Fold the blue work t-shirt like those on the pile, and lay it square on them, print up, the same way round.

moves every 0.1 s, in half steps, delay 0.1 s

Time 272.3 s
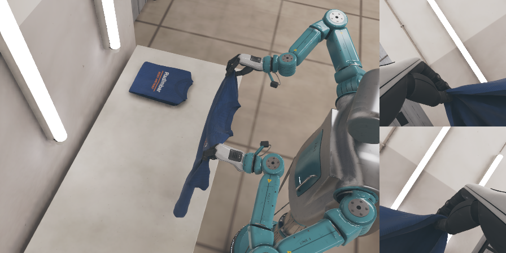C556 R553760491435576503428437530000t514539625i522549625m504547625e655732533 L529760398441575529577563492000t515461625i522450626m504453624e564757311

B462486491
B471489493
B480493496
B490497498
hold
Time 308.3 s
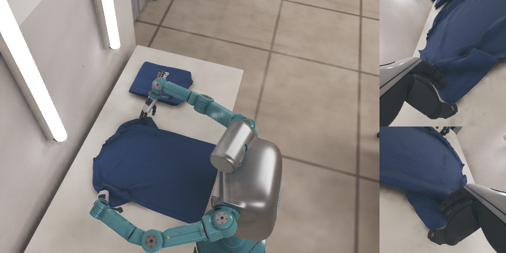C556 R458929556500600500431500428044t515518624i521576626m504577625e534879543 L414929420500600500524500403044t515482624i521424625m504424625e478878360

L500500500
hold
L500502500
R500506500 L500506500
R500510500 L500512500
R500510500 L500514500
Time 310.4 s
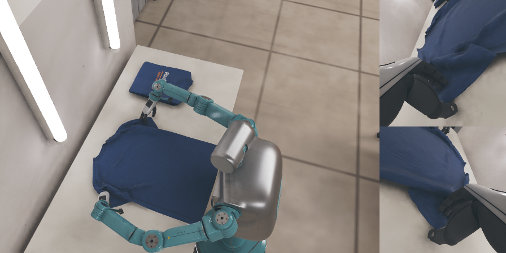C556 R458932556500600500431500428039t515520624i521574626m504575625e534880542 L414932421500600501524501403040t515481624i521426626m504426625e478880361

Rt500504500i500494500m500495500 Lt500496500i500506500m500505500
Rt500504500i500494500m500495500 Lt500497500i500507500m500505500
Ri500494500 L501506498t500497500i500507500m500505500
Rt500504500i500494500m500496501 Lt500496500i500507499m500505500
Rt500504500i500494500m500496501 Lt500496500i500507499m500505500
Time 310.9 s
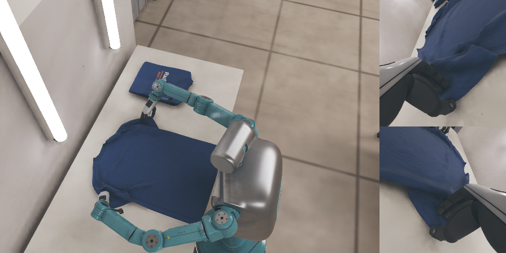C556 R458932556500600500431500428026t516525624i521565626m504568625e534880542 L414932421500600501524501403026t515475624i521436626m504434625e478880361

R502506501t499504500i500494500m500496501 L501508498t500496500i500506500m500505500
Rt499504500i500494499m500496500 Lt500496500m500505500
Rt500504500i500494499m500496500 Lt500496500i500504500m500504500
Rt500504500i500494500m500496501 Lt500496500i500506500m500505500
Rt500505500m500497501 Lt500496500m500504500
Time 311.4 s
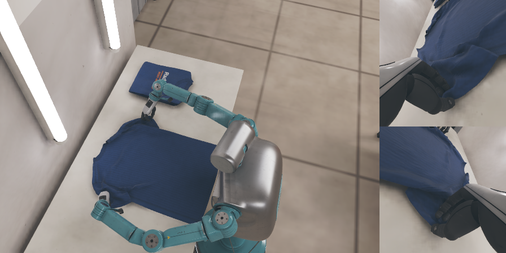C556 R458932556500600500431500428012t515531624i521556625m504560624e534880542 L414932421500600501524501403013t516470624i521443625m504441625e478880361

Rt500505500i500495500m500497501 Lt500495500i500505500m500504500
R499508502t500505500i500494499m500496501 Lt499495500i500506499m500504500
Rt500505500i500494499m500496501 Lt499495500i500506499m500504500
R502506501t500505500i500495499m500497501 Lt500494500i500505499m500504500
Rt500506500m500496501 Lt500493499i500504499m500505500
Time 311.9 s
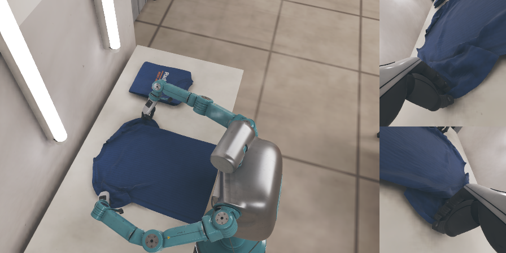C556 R458932556500600500431500428001t515536625i521550625m504554625e534880542 L414932421500600501524501403003t515466625i521450625m504447625e478880361

Rt500507499m500496500 Lt500494499
Rt500504499m500496500 Lt500497499i500501500m500505500
Rt500503499i500498500m500496501 Lt500489497i499505498m500502499
Rm500496501 Lt502474490i498515493m500506496
Rt501513496i499493497m500500499 Lt504461482i497523488m501510494
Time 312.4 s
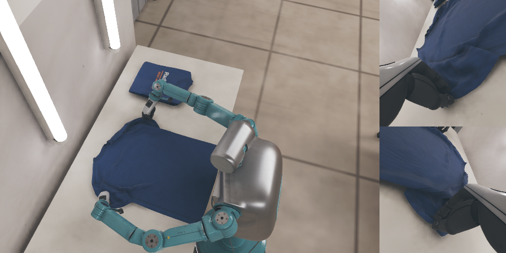C556 R458932556500600500431500428000t515536626i522549625m504548625e534880542 L414932421500600500524500403000t515465625i520450625m504450625e478880361

Rt502528489i497484492m501496496 Lt505458478i498527486m501512493
Rt505540480i496476487m501491494
Rt506542477i496475485m501490494
R500506500 L501506498
Rt506540478
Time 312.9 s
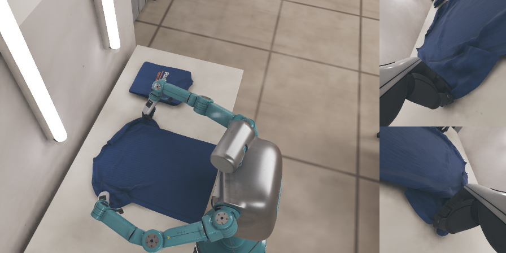C556 R458932556500600500431500428000t514541624i521549625m503547623e534880542 L414932420500600500524500403000t515464625i521450625m505451625e478880361

Rm502491495
R499506502i496474485 L500508500
hold
hold
hold
R501508498
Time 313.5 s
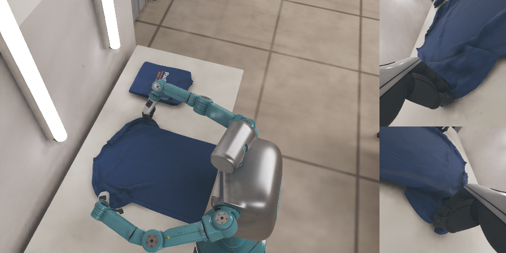C556 R458932556500600500430500428000t515542624i522548625m506548624e533880542 L414932420500600500524500403000t515464625i521450625m505451625e478880361

hold
hold
R500506500
hold
hold
R500508500
hold
hold
hold
R500506500
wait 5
R500498500501500503500 L501500498
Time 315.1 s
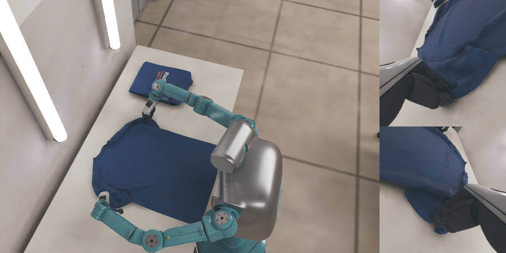C556 R458932556500600500430500428000t515542624i522548625m506548623e533880542 L414932420500600500524500403000t515464625i521450625m505451625e478880361

R500490500502500505500 L501490498499500502500
R502480501501500507500 L499480497500500504500
R502472501502500510500 L497472496501500507500
R499472502504500511500 L496472494501500507500t505459478
R497476505504502511500 L495476493502500505500
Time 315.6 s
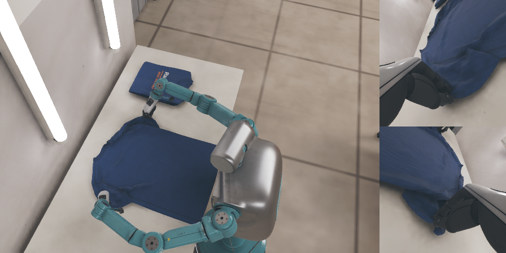C556 R458927557493600502431497428000t515542624i522548625m506548624e540883547 L414927420496600500524501403000t515464625i521450625m505451625e479878357

R493478510503506512500 L490478489504498506500
R490478515502508514500t506536479 L486478487503498508500
R487482518502506514500t507533480i496476486 L481480484503498508500
R483486521502506514500 L477484482503496508500
R482492523502508514500 L478492481502496505500
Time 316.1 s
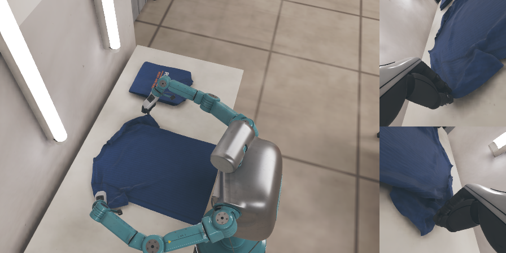C556 R455922561481598506427490432000t514546623i522547625m506547623e543883549 L409922416489599503526506404000t515464625i521450625m505451625e479877354

R485496522502510514500t503517493i498490495m499497499 L480496481502496505500
R485502522500510513500 L480502481504496506500
R483506521501510512500t503514494i498491496m499499500 L480506481503496508500
R484510519501510512500t502510495i499493497m499500500 L480510481501496507500
R484514519500510513500t501506497i499495498m499501501 L480514481502496505500
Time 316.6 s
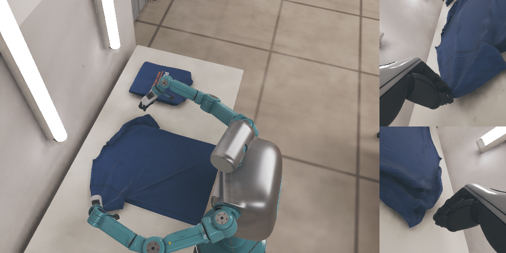C556 R450922566471595508424482438000t514546623i522550625m504547624e544885549 L404922411483599504529509405000t515464625i521450625m505451625e480877353

R487514518501508512500t500503498i500497499m499502501 L483514485502496505500
R489514513501506507500t500498500i499500500m499503502 L486512489
R495508506500504504500m499503502 L492508494501498503500
Ri500499500
R499500502t500500499
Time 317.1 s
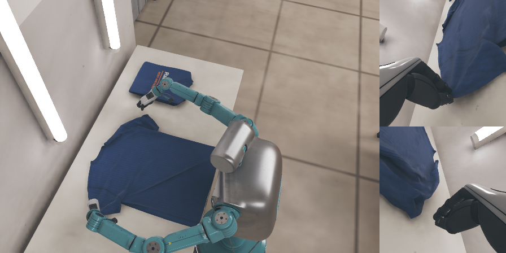C556 R447925570464593510422476443000t514544623i523551626m503550625e544887548 L401925408480598505531512406000t515464625i521450625m505451625e480879353

Rt500500499
Rt500499500i499500500m500501500
Rt500501500i499500500
hold
Ri500499500
Rm500499500
Rm501499499
R501500498m500499499
R506488487496500498500t501496501i500504501m500503500
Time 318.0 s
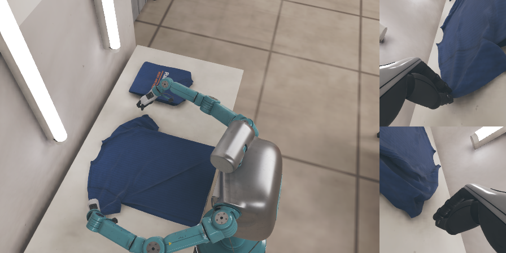C556 R447925570464593510422476443000t513544623i523551626m503551625e544887548 L401925408480598505531512406000t515464625i521450625m505451625e480879353

R512474475494500495500t501483502i500516502m499515502
R520460459489500490500t501473501i502526502m500522501
R527450444486500489500t500475500i500522500m500520500
R530448437484500488500t500485499i499515498m502514498
R530452437485500486500i498506498
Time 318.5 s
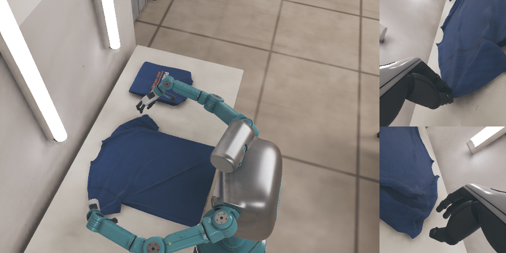C556 R453914557472596501420477445043t514517624i523576627m503574626e551887552 L401924408480598505531512406000t515464625i521450625m505451625e480879353

R530460437485500486500e521490517
R531468435484500488500t501500500
R532482433487500489500t501501501i499499499
R531492431494502490500
R532498429497502492500
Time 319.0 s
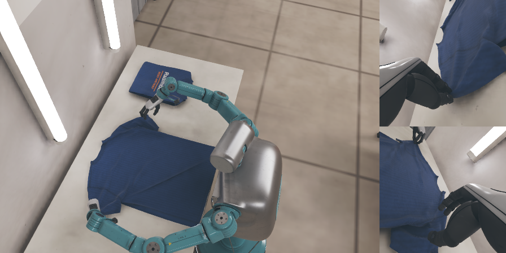C556 R462907539483598491417481448047t514516624i521578625m504578625e557886555 L401924408480598505531512406000t515464625i521450625m505451625e480879353

R533502427498500495500
R532502429502500496500
R533500427503500495500
R531500426503502495500
R531502426503502495500
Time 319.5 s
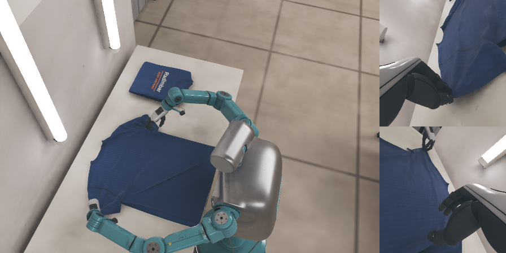C556 R471907522487599493415485449046t515516624i521577625m504578625e561888556 L401924408480598505531512406000t515464625i521450625m505451625e480879353

R534502425500500496500
R535500423500500496500
R533502423503500495500
R531502422503502495500
R533502423503502495500
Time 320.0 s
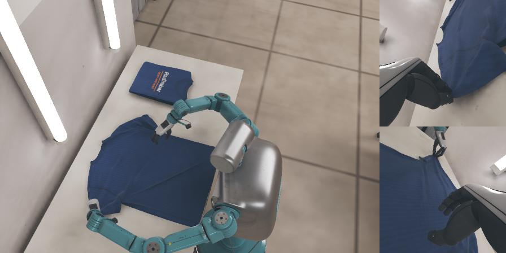C556 R481908499492600495414490450046t515516624i521577625m504578625e558890554 L401925408480598505531512406000t515464625i521450625m505451625e480879353

R534502421503500495500
R534504421503500495500
R535506419503502495500
R535506419
R533506418502500496500
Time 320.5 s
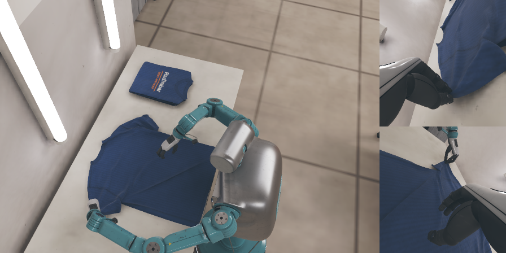C556 R490909478496600498413495451046t515516624i521577625m504578625e547894547 L401925408480598505531511406000t515464625i521450626m505451625e480879353

R534506416503500495500
R534506416503502495500
R530506428502502496500
R524506445502500496500
R513504469
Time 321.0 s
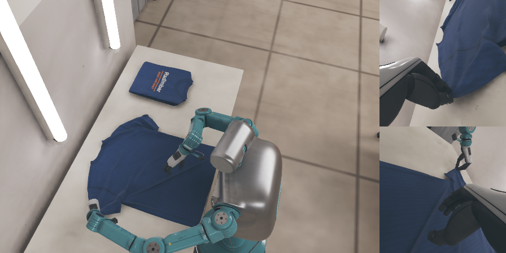C556 R499910458499600500412500452046t515516624i521577625m504578625e534898532 L401925408480598505531511406000t515464625i521450626m505451625e480879353

R503502488
hold
hold
R500498500 L500502500
R500492500e505494498 Le501488507
R500482500e512488494 L500502500e504482515
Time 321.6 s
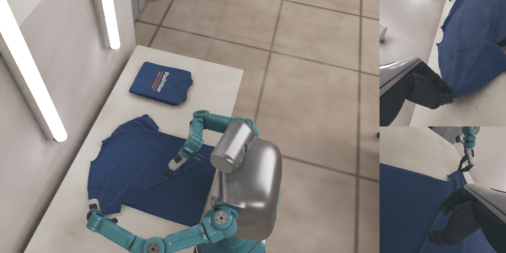C556 R499910456500600500413500451046t515516624i521577625m504578625e533897531 L401925408480598505531512406000t515464625i521450626m505451625e480878354

R502472501e514480494 L501500498500500500500e505478522
R503468499e512476493 Le508478526
R500468500e512474493 L498500499e507476528
R500470500e512476493 Le506476529
R500476500e512482493 Le505478527
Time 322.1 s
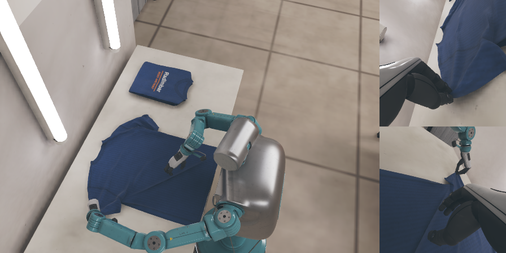C556 R500902457500600500413500452046t515516624i521577625m504578625e537891529 L401925408480598506531512406000t515464625i521450626m505451625e482872360

R498484499e508488493 L500498500
Re504498495 L500500500
hold
hold
hold
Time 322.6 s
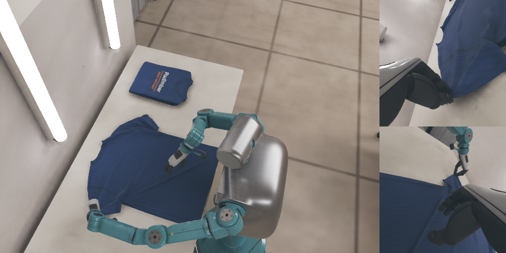C556 R499900456500600500413500451046t515516624i521577625m504578625e538890528 L401925408480598505531511406000t515464625i521450626m505451625e482870363

hold
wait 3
B499501499
L499500497 B499502498
L499500497500498500500 B499503497
L499500497 B499503497
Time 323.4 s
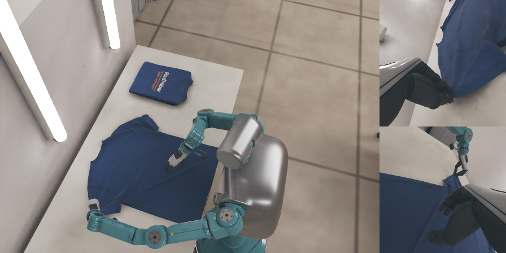C556 R500899456500600500412500452046t515516624i521577625m504578625e539890527 L401924408480598505531511406000t515464625i521450626m505451625e482870362

B499503497
L501500498500498500500 B498504496
L501500498 B498504496
L500500496500498500500 B498505495
L500500496500498500500 B498505495
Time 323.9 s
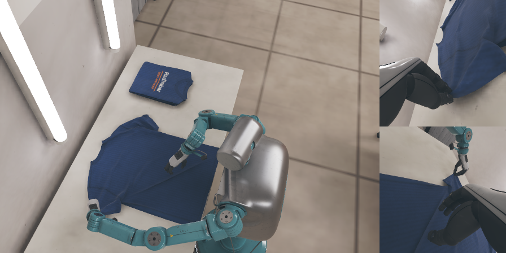C556 R500899455500600500412500453046t515516624i521577625m504578625e540890526 L401925408480598505531511406000t515464625i521450626m505451625e482870360

L500500496500498500500 B497506494
L498498495500496500500 B497506494
L498498495 B497507493
L500500496500498500500 B497507493
L500500496500496500500 B497507492
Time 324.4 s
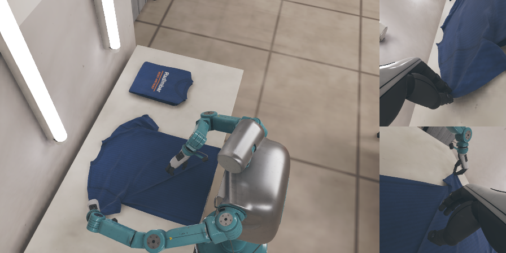C556 R502900454500600500411500455046t515516624i521577625m504578625e543890523 L401924408480598505531511406000t515464625i521450626m505451625e481871357

L500500496 B497508492
L500500496500496500500 B497509491
L499500493500496500500 B496509491
L497500492500496500500 B496509491
L500500496500496500500 B496510490
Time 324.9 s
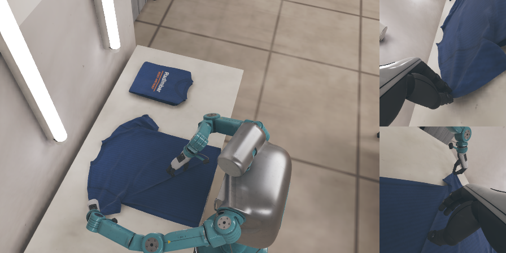C556 R503900452500600500409500458046t515516624i521577625m504578625e547890519 L401925408480598505531511406000t515464625i521450626m505451625e479871354

L498500495500496500500 B496510490
L499500493500496500500 B495510489
L500500491500496500500 B495511489
L502500492500496500500 B495512489
L500502491500494500500 B495512488
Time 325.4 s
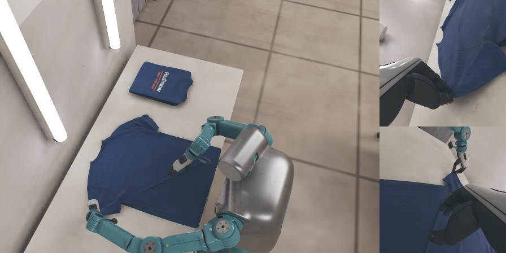C556 R505900449500600500408500462046t515516624i521577625m504578625e551890516 L401924408480598505531511406000t515464625i521450626m505451625e478871350

L499500493500494500500 B495512488
L499498493500494500500 B495512488
L497500492500494500500 B495512487
L498502490500496500500 B495513486
L500500491500496500500 B494514486
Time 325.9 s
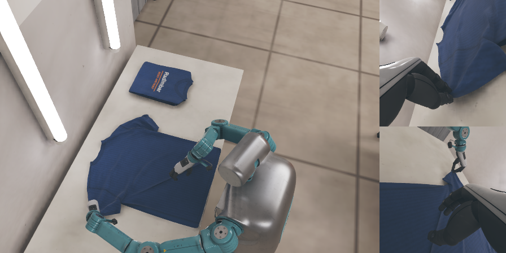C556 R507900446500600500406500467046t515516624i521577625m504578625e557890509 L400925407481598505532511406000t515464625i521450626m505451625e475871345

L500498491500494500500 B494514487
L500498491500494500500 B494514487
L500500491500494500500 B494514486
L500502491500494500500 B494514485
L498500490500494500500 B494514485
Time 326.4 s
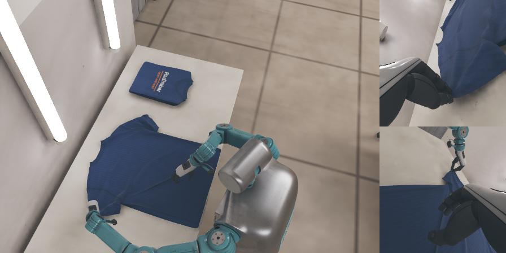C556 R509900442500600500404500472046t515516624i521577625m504578625e563890502 L400925407481598505531511406000t515464625i521450626m505451625e472871339

L498500490500494500500 B494515485
L498500490500494500500 B494515485
L498500490500494500500 B494515485
L500500491500494500500 B494515485
L500500491500492500500 B493515484
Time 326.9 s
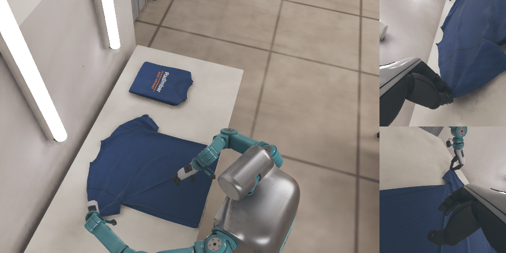C556 R511900438500600500403500477046t515516624i521577625m504578625e568890495 L400924406481598505531511406000t515464625i521450626m505451625e468871334

L499500488500492500500 B493516484
L499500488500494500500 B493516484
L499500488500494500500 B494516484
L500500491500494500500 B494516484
L500500491500494500500 B493516484
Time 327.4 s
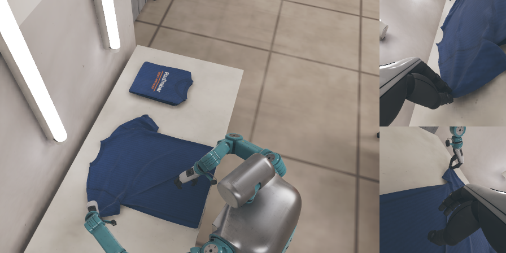C556 R513900433500600500401500483046t515516624i521577625m504578625e573890487 L400924406481598505531511406000t515464625i521450626m505451625e464871329

L499500488500492500500 B493515484
L499500488500492500500 B493515484
L500500491500494500500 B493516484
L498500490500494500500 B494516484
L499500488500494500500 B494516484
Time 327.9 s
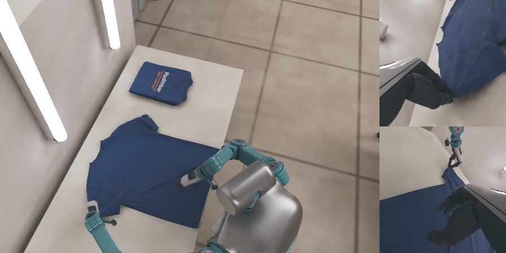C556 R515900428500600500401500490046t515516624i521577625m504578625e578890478 L400924406481598505532511406000t515464625i521450626m505451625e459870325

L500502491500494500500 B493516484
L500500491500492500500 B493516484
L499498488500492500500 B493516484
L498500490500494500500 B494516484
L498500490500494500500 B494516484
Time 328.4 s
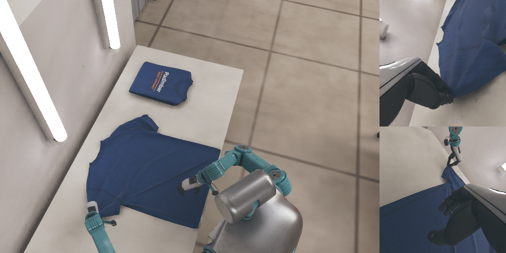C556 R516900423500600500400500496046t515516624i521577625m504578625e583890469 L399924405481598505532511406000t515464625i521450626m505451625e454870320

L498500490500494500500 B493515485
L499500488500494500500 B493515485
L501498489500494500500 B494515485
L500500491500494500500 B494515485
L499502493500494500500 B494515485
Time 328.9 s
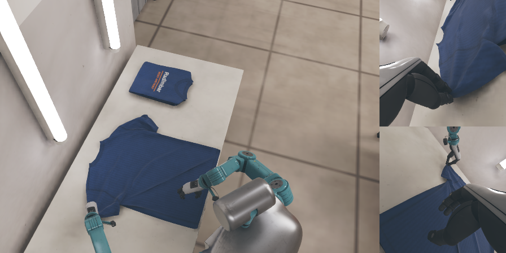C556 R517899419500600500400500502046t515516624i521577625m504578625e586890460 L399924405481598505532511406000t515464625i521450626m505451625e449869317

L500500491499494502500 B494515485
L498500490500494500500e497492492 B494514485
L498500490500494500500 B494514486
L500500491500494500500 B494514486
L500500491500494500500 B494514486
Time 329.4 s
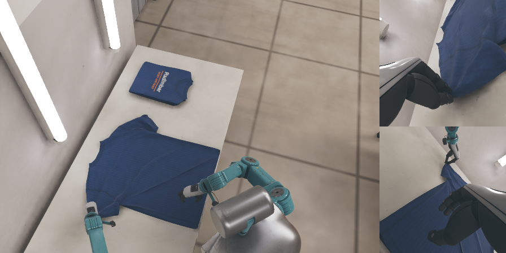C556 R517900414500600500400500508046t515516624i521577625m504578625e589890452 L399924405480598505532512406000t515464625i521450626m505451625e443868314

L498500490500494500500 B494513487
L498500490500494500500 B495513487
L500500491500494500500 B495513487
L501500494500494500500 B495513487
L499500493 B495512488
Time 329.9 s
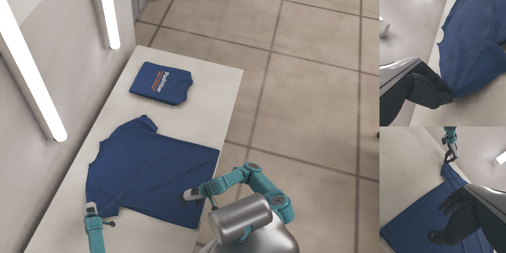C556 R517900410500600500401500513046t515516624i521577625m504578625e591890444 L399925404480598505532512406000t515464625i521450626m505451625e438868312

L499500493500496500500 B495511488
L499500493500494500500 B495511488
L499500493500494500500 B495511489
L499500493498496499500 B495511490
L499500493498496499500 B496511490
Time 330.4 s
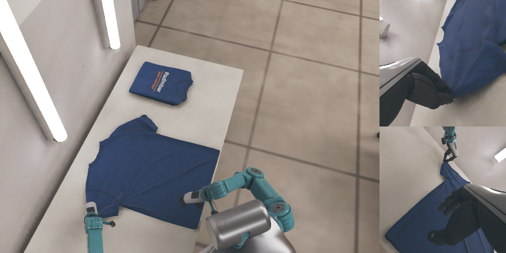C556 R518900407500600500401500517046t515516624i521577625m504578625e593890437 L398924404480598505532512406000t515464625i521450626m505451625e434868310

L501500494500496500500 B496510490
L501502494500496500500 B496509490
L501500494500496500500 B496509490
L498498495500496500500 B496509491
L498500495 B496508492
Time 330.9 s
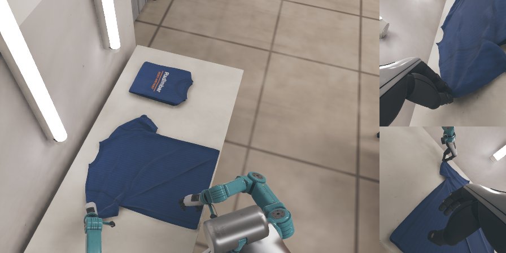C556 R518900404500600500402500521046t515516624i521577625m504578625e594890432 L398924404481598505532511406000t515464625i521450626m505451625e430868309

L500500496500496500500 B497507493
L500500496 B497507493
L499500497500498500500 B497507493
L498500495500498500500 B497507493
L500500496500496500500 B498506494
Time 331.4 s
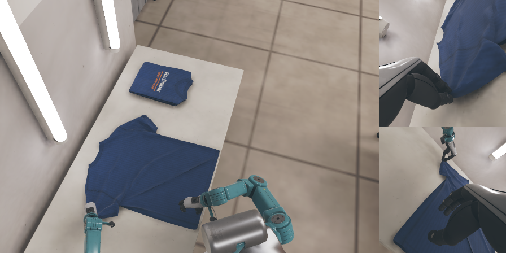C556 R518900401500600500403500524046t515516624i521577625m504578625e594890427 L398925404481598505532511406000t515464625i521450626m505451625e428868308

L499500497 B498505495
L501500498 B498505495
L502500496500498500500 B498505495
L500500496 B498504496
B498503497
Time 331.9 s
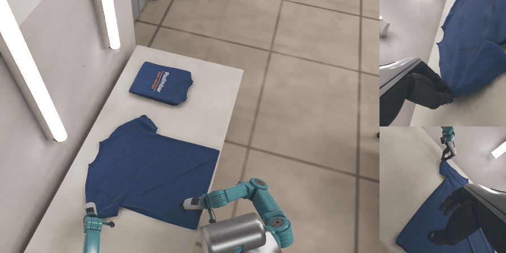C556 R517899400500600500403500526046t515516624i521577625m504578625e595890424 L398924404481598505532511406000t515464625i521450626m505451625e426868308

B499503497
L501500498500498500500 B499502497
B499502498
hold
L498500499
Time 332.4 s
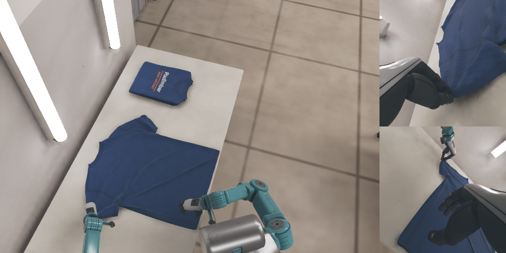C556 R518900399500600500404500527046t515516624i521577625m504578625e595890423 L398924404481598505532511406000t515464625i521450626m505451625e425868308

hold
hold
hold
R499516497t500502500i500499500m500498500
R501534494t501503500m500499500
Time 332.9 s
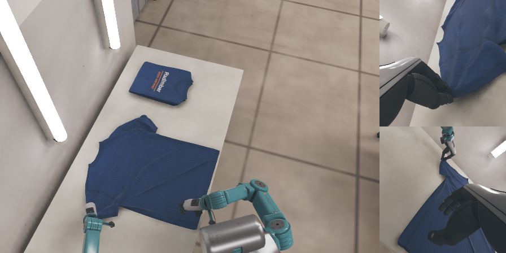C556 R517900399500600500404500527046t515516624i521577625m504578625e595890423 L398925404481598505532511406000t515464625i521450626m505451625e425868308

R502550492499500502500t501515497i500491499m500496499
R502560492t500503500i500496500m500497500
R502566492501500503500t501510498i500494499m500496499
R503566495t500495501i500502501m500500501
R502566496m500500501
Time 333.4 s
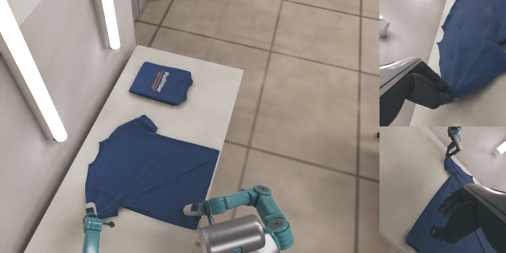C556 R518915397499600500404499527031t516526623i521571624m504573624e603898417 L398925404481598505532511406000t515464625i521450626m505451625e425868308

R502564496
R501554498
R501542498
R501524498
R500508500
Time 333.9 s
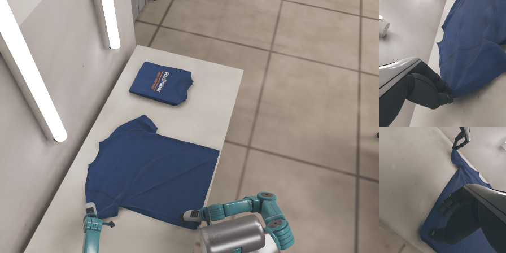C556 R518929396499600500404499527038t515521624i521573625m504574625e608903413 L398925404481598505532511406000t515464625i521450626m505451625e425868308

hold
hold
R495504502
R490508502
hold
hold
